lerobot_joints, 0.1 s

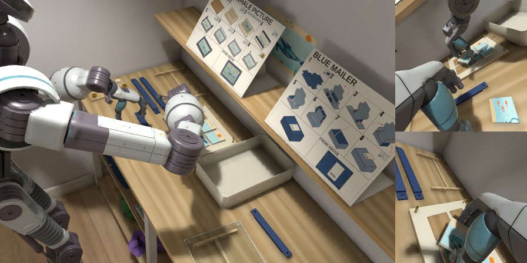R joints 81 27 -95 91 41 -47 45, 724 58 81, 5 -2 -100, 81 59 3, 65, tips 22 14 153, 34 100 155, 9 100 155. L joints 19 34 -34 137 7 -94 47, 468 126 138, 0 0 -100, -100 -1 0, 82, tips 21 -7 153, 33 -109 154, 9 -109 154. Torso joints 547. Base. Camera -12 -1177 1342, 39 62 -68, 87 -50 5
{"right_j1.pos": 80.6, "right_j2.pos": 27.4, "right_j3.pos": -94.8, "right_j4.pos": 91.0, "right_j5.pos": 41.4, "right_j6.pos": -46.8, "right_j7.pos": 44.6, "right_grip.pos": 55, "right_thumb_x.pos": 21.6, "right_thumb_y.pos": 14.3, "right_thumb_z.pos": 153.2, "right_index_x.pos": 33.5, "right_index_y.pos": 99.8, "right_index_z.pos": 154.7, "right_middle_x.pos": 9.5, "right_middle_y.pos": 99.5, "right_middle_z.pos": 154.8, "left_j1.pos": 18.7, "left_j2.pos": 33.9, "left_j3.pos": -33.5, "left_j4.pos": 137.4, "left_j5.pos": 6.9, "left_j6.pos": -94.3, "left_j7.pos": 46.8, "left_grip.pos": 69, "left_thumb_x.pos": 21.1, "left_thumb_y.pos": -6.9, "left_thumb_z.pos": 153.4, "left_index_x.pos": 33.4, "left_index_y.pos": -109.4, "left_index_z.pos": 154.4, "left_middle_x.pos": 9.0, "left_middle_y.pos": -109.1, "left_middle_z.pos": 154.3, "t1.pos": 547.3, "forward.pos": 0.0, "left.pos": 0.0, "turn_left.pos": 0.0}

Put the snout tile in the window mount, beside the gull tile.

{"right_j1.pos": 78.1, "right_j2.pos": 20.4, "right_j3.pos": -91.9, "right_j4.pos": 84.3, "right_j5.pos": 31.6, "right_j6.pos": -57.3, "right_j7.pos": 59.9, "right_grip.pos": 42, "right_thumb_x.pos": 22.3, "right_thumb_y.pos": 29.9, "right_thumb_z.pos": 152.1, "right_index_x.pos": 32.9, "right_index_y.pos": 92.7, "right_index_z.pos": 154.3, "right_middle_x.pos": 9.3, "right_middle_y.pos": 91.5, "right_middle_z.pos": 153.6, "left_j1.pos": 18.6, "left_j2.pos": 33.9, "left_j3.pos": -33.5, "left_j4.pos": 137.3, "left_j5.pos": 7.0, "left_j6.pos": -94.2, "left_j7.pos": 46.8, "left_grip.pos": 69, "left_thumb_x.pos": 21.2, "left_thumb_y.pos": -6.5, "left_thumb_z.pos": 153.4, "left_index_x.pos": 33.4, "left_index_y.pos": -109.6, "left_index_z.pos": 154.4, "left_middle_x.pos": 9.0, "left_middle_y.pos": -109.3, "left_middle_z.pos": 154.3, "t1.pos": 547.6, "forward.pos": 0.0, "left.pos": 0.1, "turn_left.pos": 0.0}
